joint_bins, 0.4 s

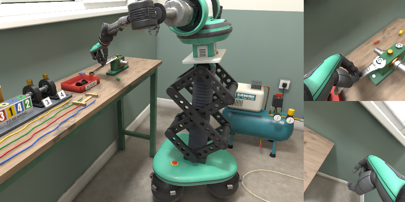R joints 129 103 -117 138 -122 70 -130, 418 -349 966, 6 -1 -100, 98 -17 6, 17, tips 15 24 125, 15 69 125, 6 44 75, -10 40 66, -21 39 60. L joints 113 79 -120 121 -111 38 -135, 481 233 885, -3 -22 -98, -98 19 -2, 0, tips 15 -42 124, 24 -52 125, 6 -51 125, -10 -42 61, -22 -41 55. Torso joints 231. Base. Camera -233 1350 1227, 33 -85 -40, -93 -36 1

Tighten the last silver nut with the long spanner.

128 128 128 128 128 128 128 44 128 128 128 128 128 128 128 128 128 128 128 128 128 128 128 128 128 129 128 129 129 127 83 128 141 128 128 116 128 128 116 128 128 129 131 128 129 130 128 128 128 128
